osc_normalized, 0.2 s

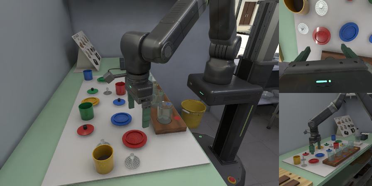R 552 292 107, -1 0 -100, 26 -97 0, 107. Base. Camera 620 716 409, -15 -87 -46, -99 16 1

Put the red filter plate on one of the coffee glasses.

[0.066, 0.094, -0.066, 0.000, 0.000, 0.000, -0.94, 0.000, 0.000, 0.000]
